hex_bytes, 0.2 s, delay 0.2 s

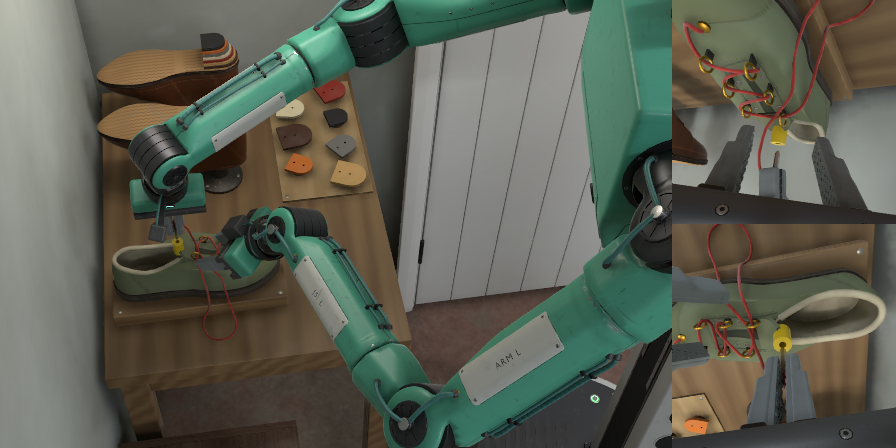R -257 1269 1022, -4 98 17, -99 -1 -15, 5. L -192 1291 990, -67 66 33, -45 0 -90, 50. Base. Camera 1450, 0 78 63, 100 0 0

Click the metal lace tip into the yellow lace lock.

7FE803810800800800FFF8008008008008008008B5800800800
